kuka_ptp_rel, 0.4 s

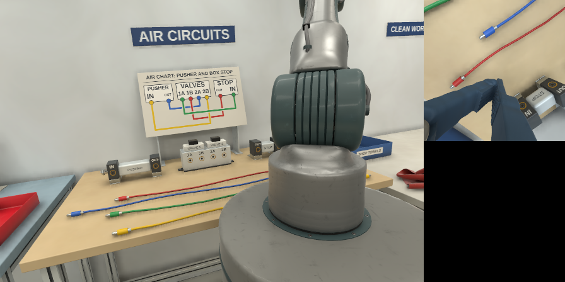R joints 28 45 90 21 44 -6, 611 -233 953, 15 20 -97, 57 78 25, 0. Torso joints 247. Base. Camera -332 178 1230, 97 -3 -24, -5 -100 -8

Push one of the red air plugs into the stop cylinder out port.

PTP_REL {A1 2.88, A2 -0.13, A3 1.59, A4 2.53, A5 -3.80, A6 5.94}
GRIP(24.0)
